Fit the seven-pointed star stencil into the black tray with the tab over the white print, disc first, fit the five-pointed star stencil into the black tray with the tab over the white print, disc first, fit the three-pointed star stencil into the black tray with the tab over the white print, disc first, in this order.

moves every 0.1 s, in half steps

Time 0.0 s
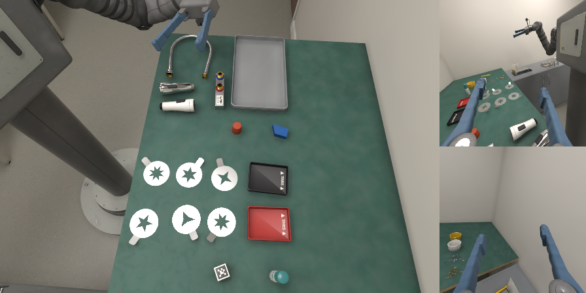C565 R380569192577507436444459428124e289637237 L474623375462507408414535538124e432664457

L500500500500500500460
L502496492504500500460
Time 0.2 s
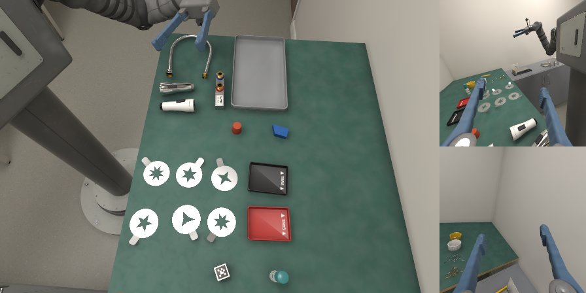C565 R380569192577507436444459428124e289637237 L474623375462507408414535538124e432664457

L503490478512500497460
L508490452524500497500
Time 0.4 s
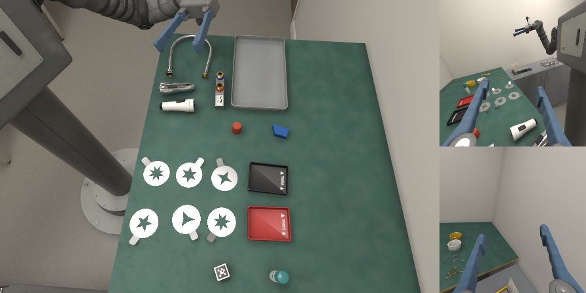C565 R380569192577507436444459428124e289637237 L474623373462510408414534539095e433664457

L512496421534502494460
L515506393542502494460
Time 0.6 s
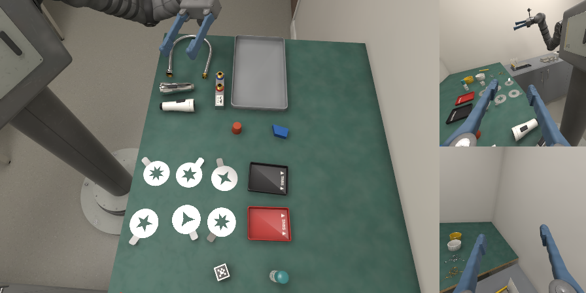C565 R380569192576507436444459428124e289637237 L475622366461519410415531543061e439660457

L520518373546500494460e612444455
L522528363548500492477e615442435
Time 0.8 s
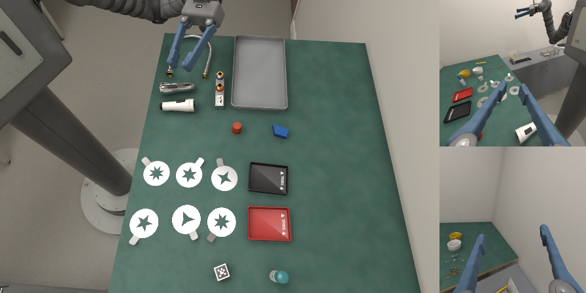C565 R380569192576507436444459428124e289637237 L477624356461531413416526547027e448656454

L522534359548500492500e614442417
L524538357548500492500e610440401
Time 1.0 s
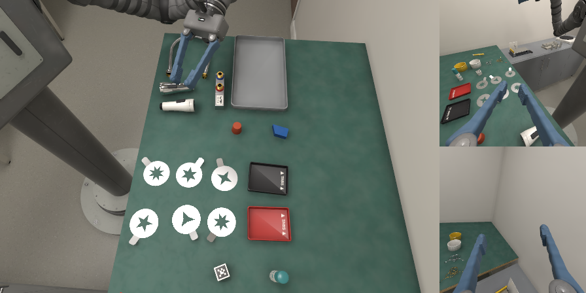C565 R380569192576507436444459428124e289637237 L479627345461543419417521551027e457651448

L524540357546498492500e601440387
L524544359546498492500e592440374
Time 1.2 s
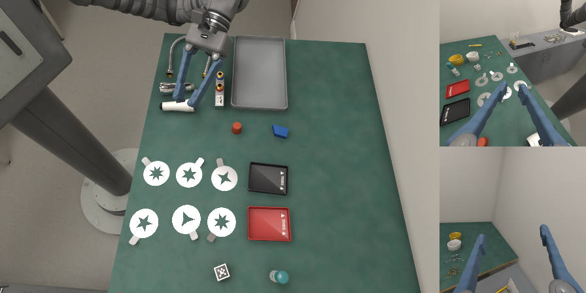C565 R380569192576507436443459428124e289637237 L481630334461553425417515554027e466646440

L522546359548498492500e582436364
L522550359544500492500e568438357
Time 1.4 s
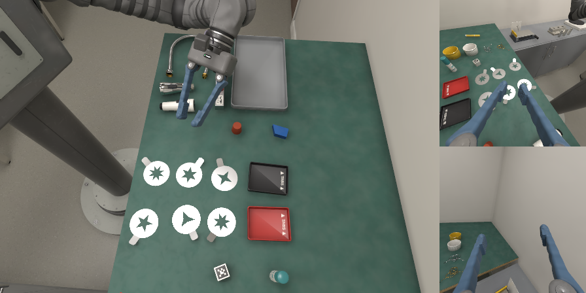C565 R380569192576507436443459428124e289637237 L483633323462563432417509555027e473641430

L522552359540500492500e553442353
L522554361532500493500e536452356
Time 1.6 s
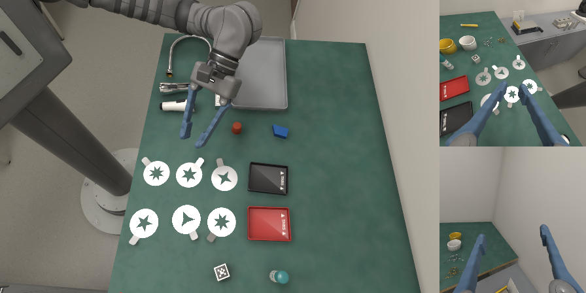C565 R380569192576507436443459428124e289637237 L485638312462570440418504557027e479637419

L520556361526498495500e520462359
L520560361518498495500e504474366
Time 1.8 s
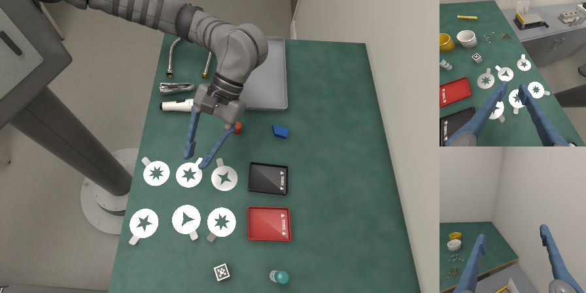C565 R380569192576507436443459428124e289637237 L487642302463575445418500557027e481633408

L520564361e490486372
L518570363
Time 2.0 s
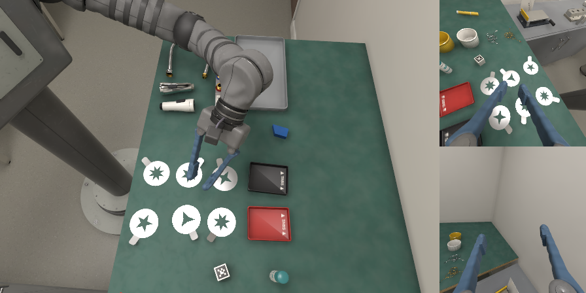C565 R380569192576507436443459428124e289637237 L490647291463576447418499557027e482631397

L518574367
L516582375
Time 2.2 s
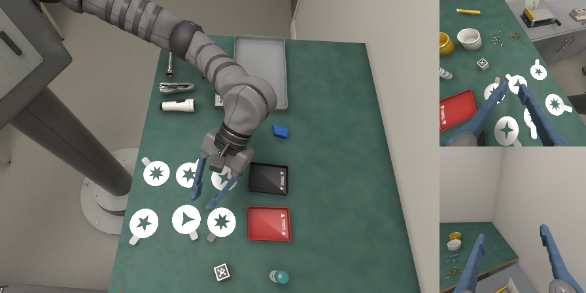C565 R380569192576507436443459428124e289637237 L491653281463577447418499557027e480630388

L515584385
L512586403
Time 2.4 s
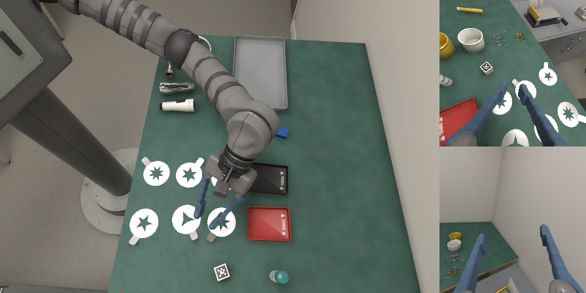C565 R380569192576507436444459428124e289637237 L493659272463577447418499557027e478629379

L509582426
L506572450
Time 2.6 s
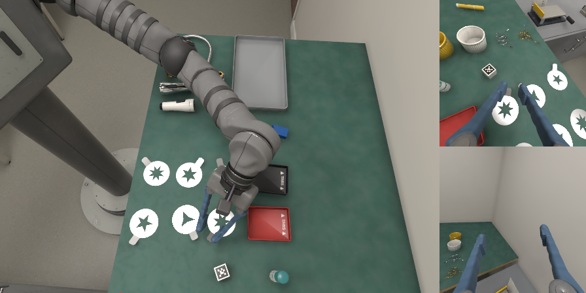C565 R380569192576507436444459428124e289637237 L494665266463577447418499557027e475629372

L503558470
L499540486
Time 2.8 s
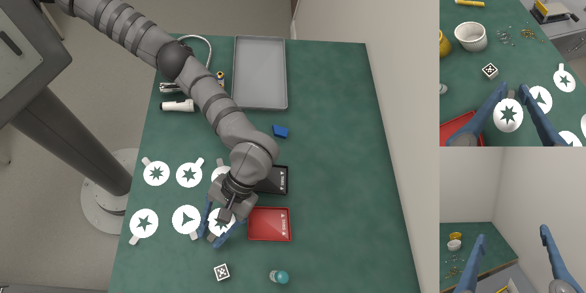C565 R380569192577507436444459428124e289637237 L494670264463577447417499556027e474629369

L500524494
L500512498
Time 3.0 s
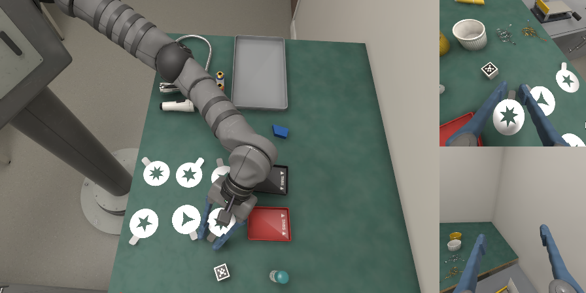C565 R380569192577507436444459428124e289637237 L494672264464577447417500556027e473630368

hold
hold
